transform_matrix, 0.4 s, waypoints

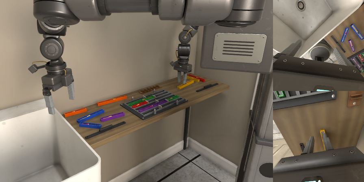R 279 -608 53, 0 0 -100, 88 -48 0, 30. L 608 177 225, 0 0 -100, 0 -100 0, 110. Base. Camera 100 782 597, 31 -86 -41, -94 -33 -2
right matrix: 0.475 0.880 0.000 0.279 0.880 -0.475 0.003 -0.608 0.003 -0.001 -1.000 0.053; gripper: 0.030
left matrix: 1.000 0.000 0.000 0.608 0.000 -1.000 0.000 0.177 0.000 0.000 -1.000 0.225; gripper: 0.110
base: 0.000 0.000 0.000

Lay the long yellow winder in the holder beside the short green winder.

right matrix: 0.458 0.889 0.000 0.273 0.889 -0.458 -0.004 -0.660 -0.004 0.002 -1.000 0.043
left matrix: 1.000 0.000 0.000 0.609 0.000 -1.000 0.000 0.177 0.000 0.000 -1.000 0.225
base: 0.000 0.000 0.001
